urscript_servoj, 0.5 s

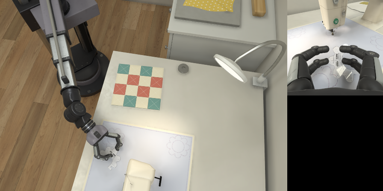R joints 16 125 117 44 -38 39, 961 -148 50, 88 20 -44, 22 -98 0, 22, tips 18 -20 129, 18 18 128, -18 25 130, -18 -25 130. Torso joints 588. Camera 1199 -146 1060, -36 23 -91, 56 83 -1
servoj([0.2758, 0.125, 0.117, 0.7745, -0.6599, 0.6811])
rq_move(210)
set_thumb([0.018, -0.020, 0.129])
set_index([0.018, 0.018, 0.128])
set_middle([-0.018, 0.025, 0.130])
set_ring([-0.018, -0.025, 0.130])
set_torso([0.588])

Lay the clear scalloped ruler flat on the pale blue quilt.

servoj([0.2993, 0.150, 0.142, 0.6673, -0.7350, 0.7501])
rq_move(211)
set_thumb([0.018, -0.021, 0.129])
set_middle([-0.018, 0.018, 0.127])
set_ring([-0.018, -0.017, 0.127])
